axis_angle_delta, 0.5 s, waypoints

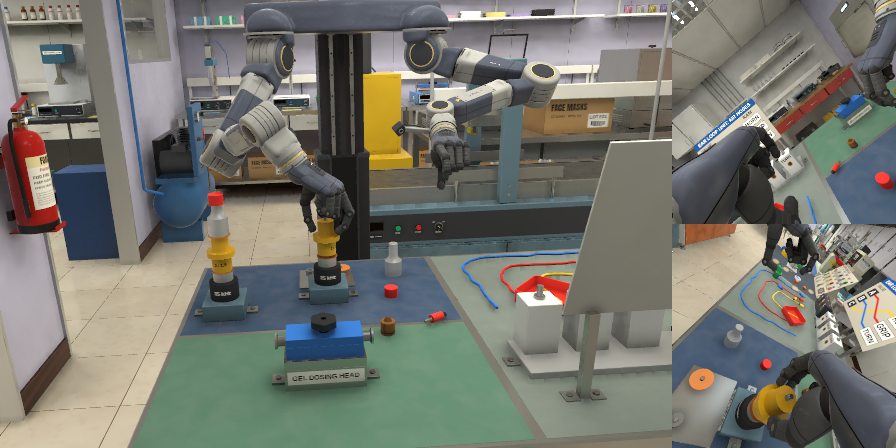R 537 -133 154, 0 0 -100, 28 96 0, 39, tips 15 20 124, 24 73 125, 6 73 125, -10 40 66, -21 40 59. L 491 126 212, 51 -10 -85, -84 17 -52, 34, tips 15 -13 109, 15 -81 110, 6 -43 74, -10 -40 66, -22 -39 59. Base. Camera 1572 -254 488, -94 13 -30, 14 99 -3

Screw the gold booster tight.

right position: 0.0 0.0 0.1; rotation: 0.00 0.01 1.00 54.9; gripper: 3.2; thumb: 0.0 0.4 0.1; index: 0.0 -0.5 0.0; middle: 0.0 -0.5 0.0; ring: 0.0 0.0 0.0; little: 0.0 0.0 0.0
left position: 0.0 0.0 0.0; gripper: 3.5; thumb: 0.0 0.0 0.0; index: 0.0 0.0 0.0; middle: 0.0 0.0 0.0; ring: 0.0 0.0 0.0; little: 0.0 0.0 0.0
base: 0.0 0.0 0.0
